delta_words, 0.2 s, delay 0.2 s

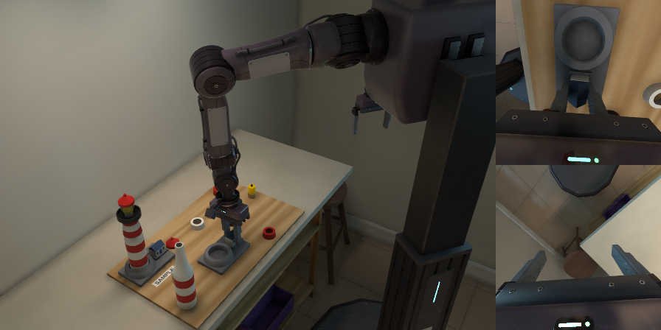R 401 807 1407, 0 100 0, -96 0 -30, 110. L -66 969 1053, 6 100 -4, -81 8 58, 29. Base. Camera 1021, -1 56 83, 100 2 0

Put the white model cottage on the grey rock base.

R right 0 L right 1 down 5 open 14 B500500500
